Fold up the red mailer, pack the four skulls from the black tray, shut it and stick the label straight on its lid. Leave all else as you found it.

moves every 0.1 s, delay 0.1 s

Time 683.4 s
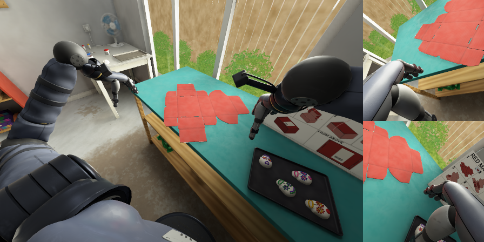C546 R562575318500600500548500588096t515488623i521606624m504606625r487607622l472604602e619533253 L442580363500600500452500412096t515512623i521394624m504394625r487393622l472396602e386582298 E529545

hold
B500500502
B500500508
B500500516
B500500524
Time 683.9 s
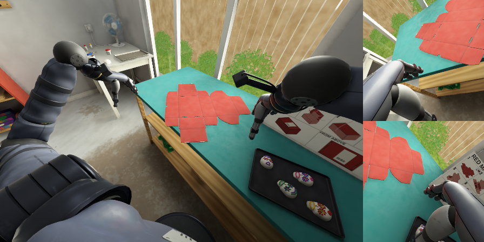C546 R562575318500600500548500588096t515488623i521606624m504606625r487607622l472604602e619533253 L442580363500600500452500412096t515512623i521394624m504394625r487393622l472396602e386582298 E529545

L499500500 B500500531
R499500500 B500500538
L499500499 B500500545
B500500551
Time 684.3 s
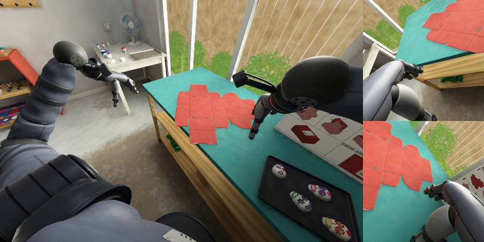C546 R562575318500600500548500588096t515488623i521606624m504606625r487607622l472604602e619533251 L441580363500600500452500412096t515512623i521394624m504394625r487393622l472396602e387582300 E529545

B500500557
R499500500 L499500500 B500500562
B500500567
B500500571
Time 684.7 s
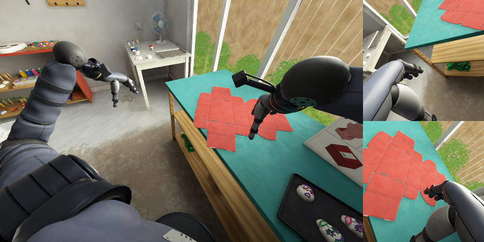C546 R562575318500600500548500588096t515488623i521606624m504606625r487607622l472604602e619533250 L441581363500600500452500412096t515512623i521394624m504394625r487393622l472396602e388582301 E529545

R500499500 B500500575
B500500577
B500500579
B500500581
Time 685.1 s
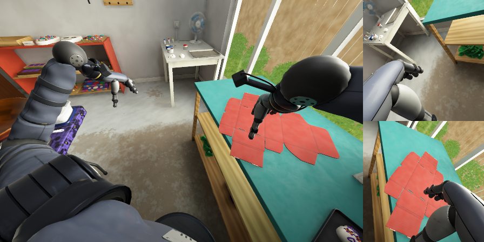C546 R562575318500600500548500588096t515488623i521606624m504606625r487607622l472604602e620533249 L441581363500600500452500412096t515512623i521394624m504394625r487393622l472396602e389582301 E529545

L499499499 B500500582
R499500500 B500500581
B500500580
B500500578
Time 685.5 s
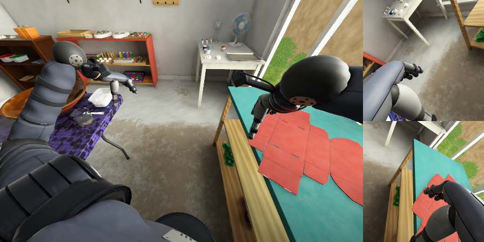C546 R562575318500600500548500588096t515488623i521606624m504606625r487607622l472604602e620533249 L441580363500600500452500412096t515512623i521394624m504394625r487393622l472396602e389583301 E529545

L501500500 B500500576
R501500499 B500500573
B500500569
B500500564
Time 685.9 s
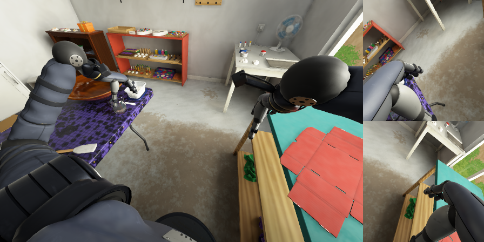C546 R562575318500600500548500588096t515488623i521606624m504606625r487607622l472604602e620533250 L441581363500600500452500412096t515512623i521394624m504394625r487393622l472396602e389583301 E529545

B500500559
B500500554
B500500548
L501500500 B500500541
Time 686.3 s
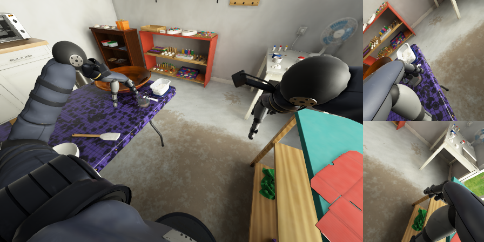C546 R562575318500600500548500588096t515488623i521606624m504606625r487607622l472604602e619533253 L441581363500600500452500412096t515512623i521394624m504394625r487393622l472396602e386583298 E529545

B500500534
R501500499 L501499500 B500500526
B500500519
B500500511
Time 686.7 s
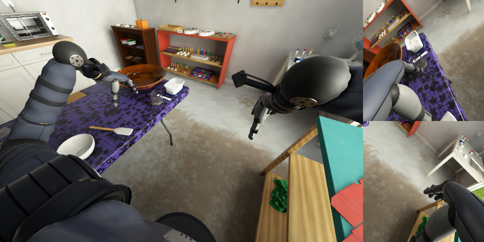C546 R562575318500600500548500588096t515488623i521606624m504606625r487607622l472604602e619533252 L441580363500600500452500412096t515512623i521394624m504394625r487393622l472396602e387582298 E529545

R501500500 L502500500
B505500500
B513500500
B521500500
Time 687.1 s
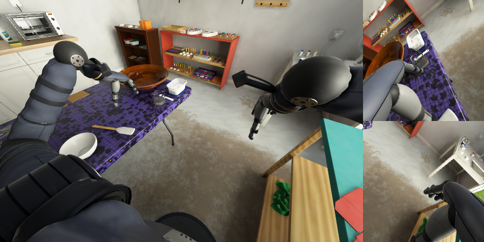C546 R562574318500600500548500588096t515488623i521606624m504606625r487607622l472604602e619533253 L442580364500600500452500412096t515512623i521394624m504394625r487393622l472396602e386582298 E529545

R502501502 B529500500
B537500500
B544500500
B550500500
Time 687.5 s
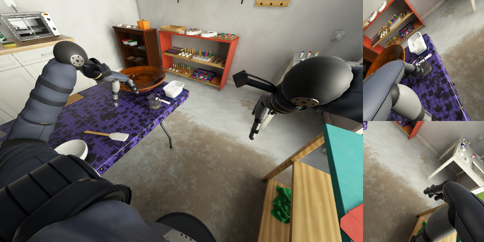C546 R563574318500600500548500588096t515488623i521606624m504606625r487607622l472604602e618533251 L442580363500600500452500412096t515512623i521394624m504394625r487393622l472396602e385582296 E529545

B556500501
B560500501
B564500501
B567500501
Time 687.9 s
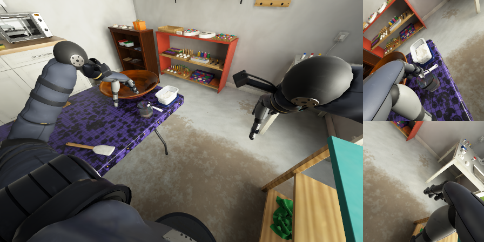C546 R562575318500600500548500588096t515488623i521606624m504606625r487607622l472604602e617533249 L442581363500600500452500412096t515512623i521394624m504394625r487393622l472396602e385582295 E529545

B568500501
B568500501
B568500501
B567500500
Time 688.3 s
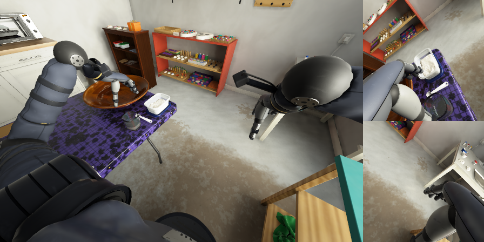C546 R562575318500600500548500588096t515488623i521606624m504606625r487607622l472604602e617533249 L442581363500600500452500412096t515512623i521394624m504394625r487393622l472396602e384582295 E529545

R500500500 B564500500
B560500501
B556500501
B551500501
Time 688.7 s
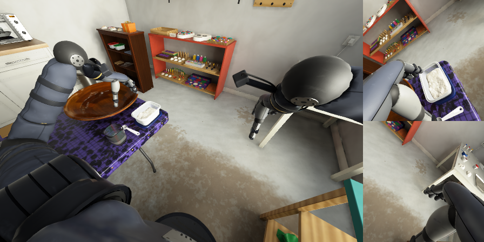C546 R562575318500600500548500588096t515488623i521606624m504606625r487607622l472604602e617533249 L442581363500600500452500412096t515512623i521394624m504394625r487393622l472396602e384582295 E529545

B544500500
B537500500
B530500500
B522500500
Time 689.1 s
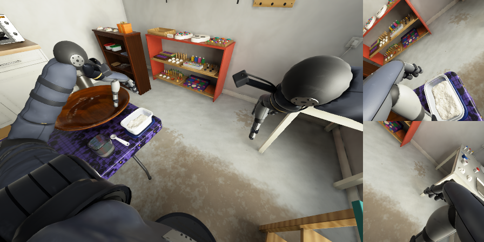C546 R562575318500600500548500588096t515488623i521606624m504606625r487607622l472604602e618533251 L442581363500600500452500412096t515512623i521394624m504394625r487393622l472396602e385582296 E529545

B513500500
hold
B500500497
B500500491
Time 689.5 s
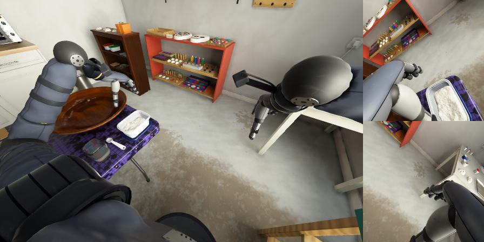C546 R562575318500600500548500588096t515488623i521606624m504606625r487607622l472604602e619533252 L442581363500600500452500412096t515512623i521394624m504394625r487393622l472396602e386582298 E529545

B500500484
B500500477
B500500471
L501499499 B500500465
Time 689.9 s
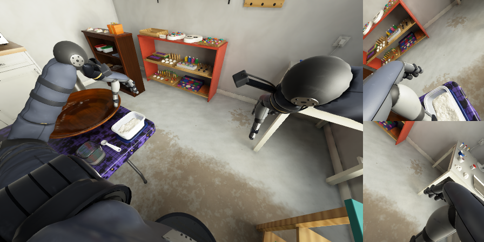C546 R562575318500600500548500588096t515488623i521606624m504606625r487607622l472604602e618533254 L442581363500600500452500412096t515512623i521394624m504394625r487393622l472396602e385582296 E529545

B500500460
R501500499 B500500454
B500500449
L501500500 B500500444
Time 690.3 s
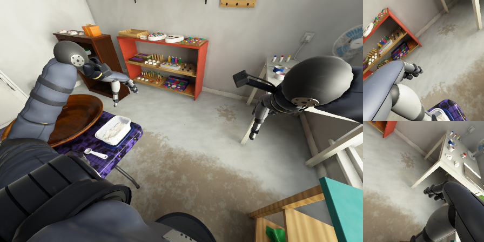C546 R563575318500600500548500588096t515488623i521606624m504606625r487607622l472604602e618533255 L442581363500600500452500412096t515512623i521394624m504394625r487393622l472396602e385582296 E529545

B500500440
B500500436
R501500500 B500500432
B500500428
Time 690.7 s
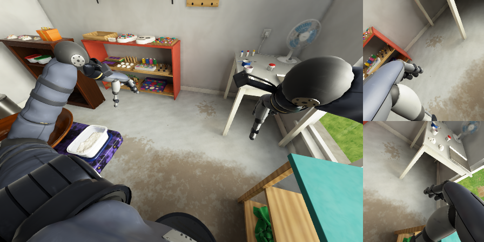C546 R563575318500600500548500588096t515488623i521606624m504606625r487607622l472604602e618533256 L442581363500600500452500412096t515512623i521394624m504394625r487393622l472396602e384582295 E529545

L501499500 B500500425
B500500422
B500500420
B500500419
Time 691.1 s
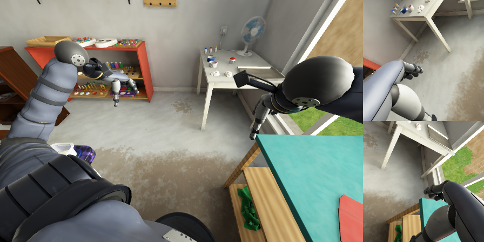C546 R563575318500600500548500588096t515488623i521606624m504606625r487607622l472604602e618533256 L442580364500600500452500412096t515512623i521394624m504394625r487393622l472396602e384581295 E529545

B500500418
B500500417
B500500417
B500500417
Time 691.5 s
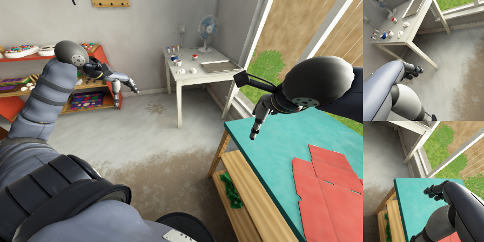C546 R563575318500600500548500588096t515488623i521606624m504606625r487607622l472604602e618533256 L442580364500600500452500412096t515512623i521394624m504394625r487393622l472396602e384581294 E529545

B500500418
B500500420
B500500422
B500500424
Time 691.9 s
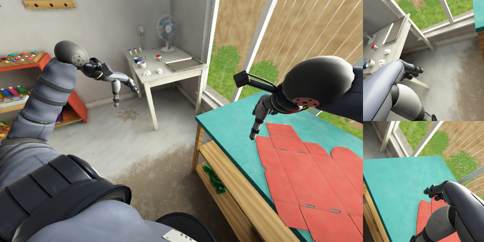C546 R563575318500600500548500588096t515488623i521606624m504606625r487607622l472604602e618533256 L442580364500600500452500412096t515512623i521394624m504394625r487393622l472396602e384581295 E529545

B500500427
B500500430
B500500434
B500500439
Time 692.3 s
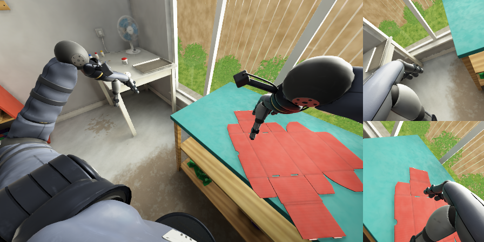C546 R563575318500600500548500588096t515488623i521606624m504606625r487607622l472604602e618533255 L442580364500600500452500412096t515512623i521394624m504394625r487393622l472396602e384581295 E529545

B500500443
L499500499 B500500448
B500500453
R499500500 B500500459
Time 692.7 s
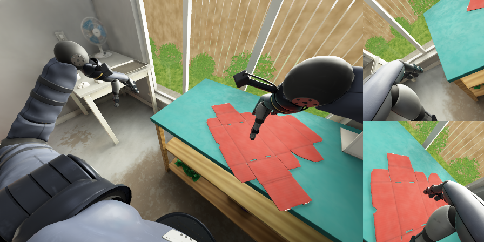C546 R563575318500600500548500588096t515488623i521606624m504606625r487607622l472604602e618533254 L442580363500600500452500412096t515512623i521394624m504394625r487393622l472396602e385581296 E529545

B500500464
L499500500 B500500471
B500500477
B500500483
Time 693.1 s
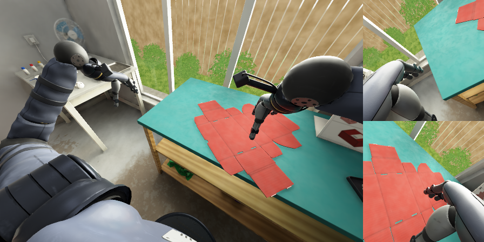C546 R563575318500600500548500588096t515488623i521606624m504606625r487607622l472604602e619533253 L442580363500600500452500412096t515512623i521394624m504394625r487393622l472396602e385582297 E529545

R499500500 L499500499 B500500489
hold
L499500500
hold
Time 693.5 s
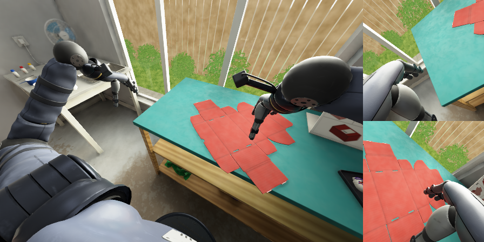C546 R562575318500600500548500588096t515488623i521606624m504606625r487607622l472604602e619533253 L442580363500600500452500412096t515512623i521394624m504394625r487393622l472396602e386582298 E529545

hold
hold
R500499500 L500499500
R500495500e500495500 L500495500e500495500
R500488500e500488500 L500488500e500488500
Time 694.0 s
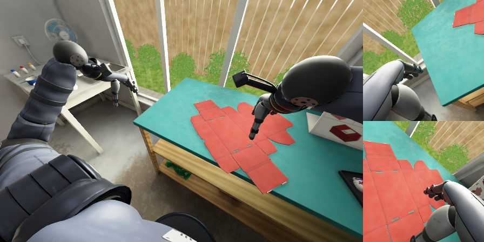C546 R562575318500600500548500588096t515488623i521606624m504606625r487607622l472604602e619533253 L441580363500600500452500412096t515512623i521394624m504394625r487393622l472396602e386582298 E529545

R500482499e500482500 L500482499e500483500
R500478499e500480500 L500478499e500479501
R500474500e500478499 L500474500e499476502
R500478500e500480500 L500478500e500478501
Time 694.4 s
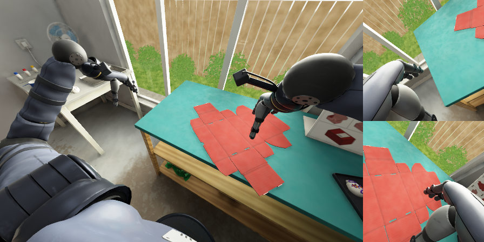C546 R562573318500600500548500588096t515488623i521606624m504606625r487607622l472604602e619534253 L441579363500600500452500412096t515512623i521394624m504394625r487393622l472396602e386583298 E529545

R500480500e500480500 L500480500e500480500
R500482500e500480500 L500481500e500481500
R501481499e500481499 L501480500e500480500
R501482499e501482500 L501482500e500481500
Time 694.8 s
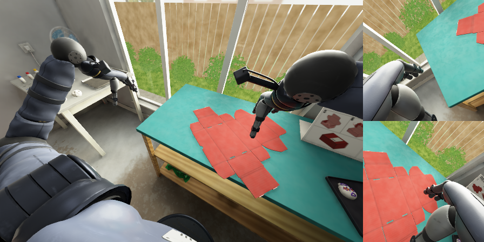C546 R562573318500600500548500588096t515488623i521606624m504606625r487607622l472604602e619533252 L441579363500600500452500412096t515512623i521394624m504394625r487393622l472396602e386582298 E529545

R500480500e500480500 L501480500e500480500
R500481500e500480500 L500480500e500481500
R500481500e500481500 L500481500e500481500
R500481500e500481500 L500482500e500482500
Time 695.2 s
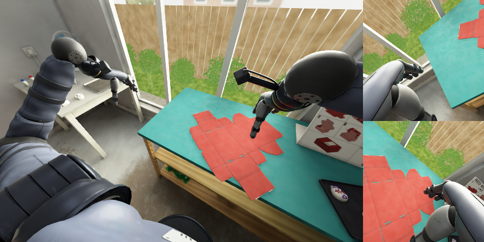C546 R563573318500600500548500588096t515488623i521606624m504606625r487607622l472604602e619534252 L442579363500600500452500412096t515512623i521394624m504394625r487393622l472396602e386582299 E529545

R500480500e500481500 L500481499e500481500
R500481500e500481501 L499480499e500481500
R500481500e500480501 L500480500e500480500
R500481500e500480500 L500481500e500481499
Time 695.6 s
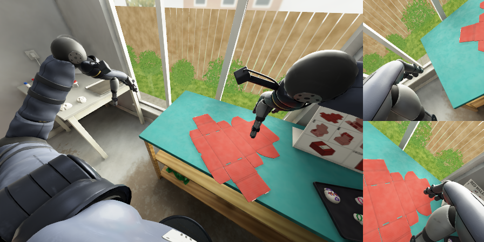C546 R563573318500600500548500588096t515488623i521606624m504606625r487607622l472604602e619534252 L441579363500600500452500412096t515512623i521394624m504394625r487393622l472396602e386582299 E529545

R500485499e500482500 L500485500e500484498
R500491499e501488501 L500490500e501489498
R500496500e500495501
hold
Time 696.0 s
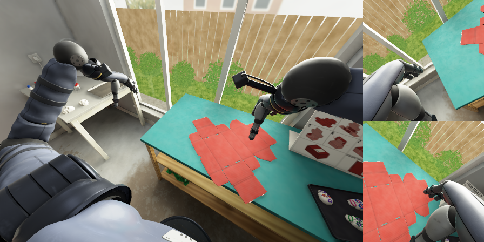C546 R562575318500600500548500588096t515488623i521606624m504606625r487607622l472604602e619534253 L442581363500600500452500412096t515512623i521394624m504394625r487393622l472396602e386583298 E529545

hold
hold
hold
E497501
E478506
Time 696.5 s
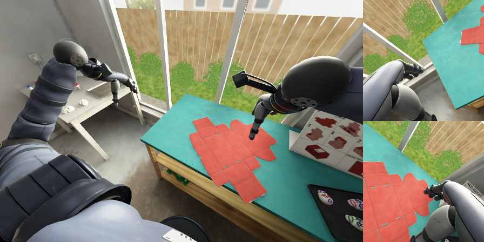C546 R562575318500600500548500588096t515488623i521606624m504606625r487607622l472604602e619533253 L441581363500600500452500412096t515512623i521394624m504394625r487393622l472396602e386582298 E529545

E449513
E419520
E405524
E412523
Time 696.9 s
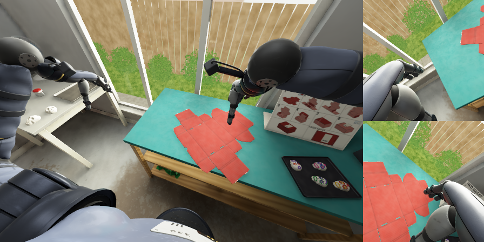C549 R540574330500600500526500596096t515488623i521606624m504606625r487607622l472604602e610532280 L412579346500600500473500404096t515512623i521394624m504394625r487393622l472396602e374581270 E515549

E440516
hold
hold
hold
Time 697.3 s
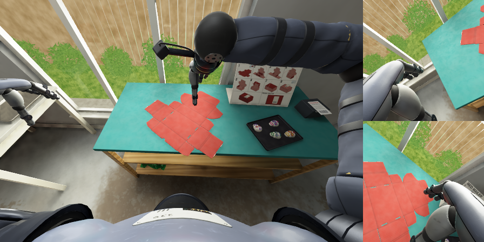C553 R513572337500600500501500600096t515488623i521606624m504606625r487607622l472604602e594531306 L385578320500600500499500400096t515512623i521394624m504394625r487393622l472396602e368580236 E500553

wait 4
Lt500502499i500497498m500499499
Lt500509496i500489495m500493497r500497498l500499499
Lt500517490i500481488m500485491r500489494l499493495
Lt499520487i500479486m500483489r500485491l499489492
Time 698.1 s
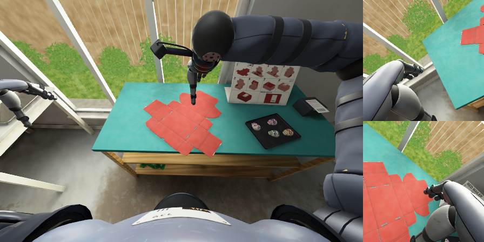C553 R513572337500600500500500600096t515488623i521606624m504606625r487607622l472604602e594531307 L385578319500600500500500400096t515515622i521393624m504392624r487393621l472396602e368580235 E500553

Lt500516488i500486489m500483487r500484488l498481484
Lt499509492i500492492
Lm500493494r500493494
Lt499501498i500498497r500494495l499496495
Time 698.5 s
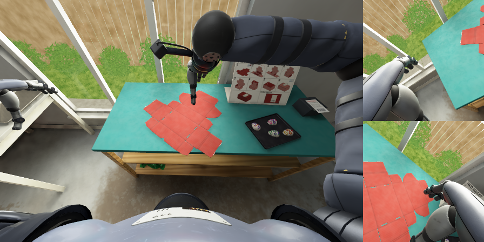C553 R513572337500600500500500600096t515488623i521606624m504606625r487607622l472604602e594531307 L385578319500600500500500400096t515535608i521372610m504372611r487376609l471380590e368580235 E500553

Lm500499499l499496496
Rt500498499i500503498m500501499 Lt501500499
Rt500491496i500511495m500507497r500504498l500501499
Rt500483491i500517491m500515491r500509495l499507495
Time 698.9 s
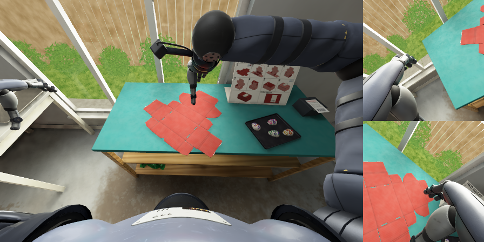C553 R513572337500600500500500600096t515487623i521606624m504606625r487607622l472604602e594531307 L385578319500600500500500400096t514536607i521370607m504369608r487370605l470376585e368580235 E500553

Rt500480486i500521485m500517488r500519488l499511492
Rt500484487i500516487m500516487r500519486l498519484
Rt499491491i500511490m500511491
Ri500505494r500507493
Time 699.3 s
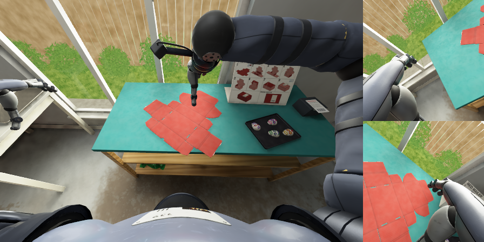C553 R513572337500600500500500600096t515467610i521625613m504624613r487623611l471614595e594531307 L385578319500600500500500400096t515536606i521370607m504369608r487370604l469375583e368580235 E500553

Rt500499499m500503498l499504495
Ri500500499l499504496
L499501501
L495505503501498498500
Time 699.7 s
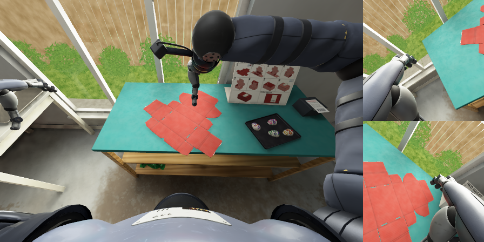C553 R513572337500600500500500600096t515464607i521630607m504630609r487630605l470623586e594531307 L385578319500600500500500400096t515536606i521370607m504369608r487370604l469375583e368580235 E500553

L490511508501496496500e504512502
L485519513502494493500e508520506
L481527519502493491500e511528508
L481538524502492490500e515532513
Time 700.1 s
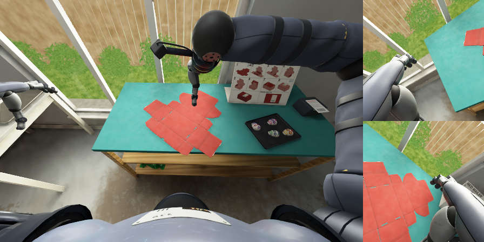C553 R513572337500600500500500600096t515464607i521630607m504630608r487630604l469625583e594531307 L381583323506600502505502400096t515536606i521370607m504369608r487370604l469375583e369585236 E500553

L485548530501492490500e520536517
L494558536500493490500e525538524
L506566543499495490500e531539531
L521571549498498491500e536537538
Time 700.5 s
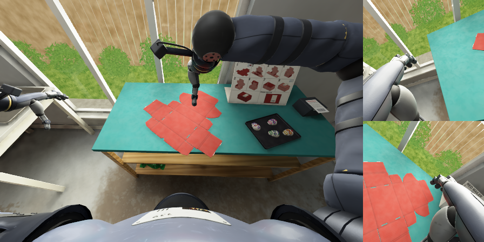C553 R513572337500600500500500600096t515464607i521630607m504630608r487630604l469625583e594531307 L375603336522597504517500401096t515536606i521370607m504369608r487370604l469375583e378600244 E500553

L538571554497501494500e541532544
R501500500 L556567558496504497500e546526548
L573558559496508500500e550518551
L585547557497511503500e552509550
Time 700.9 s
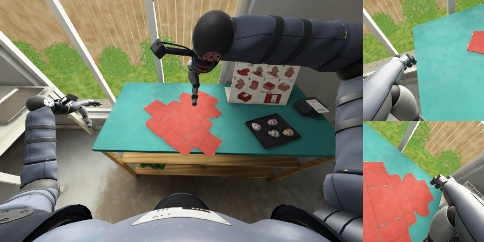C553 R513572337500600500500500600096t515464607i521630607m504630608r487630604l469625583e594531307 L391634359533594498515492401096t515536606i521370607m504369608r487370604l469375583e396613263 E500553

L591534553499514506500e552501548
L591522547501515509500e551495544
L587511540503516511500e548491539
L580501533504516512500
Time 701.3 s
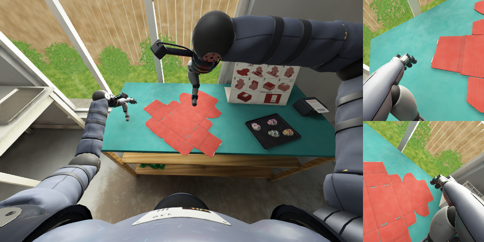C553 R513572337500600500500500600096t515464607i521630607m504630608r487630604l469625583e594531307 L429651381524596488496489401096t515536606i521370607m504369608r487370604l469375583e418614285 E500553

L569495526505514512500
L556492520505512510500
L543492515504509508500
L529493510503506506500
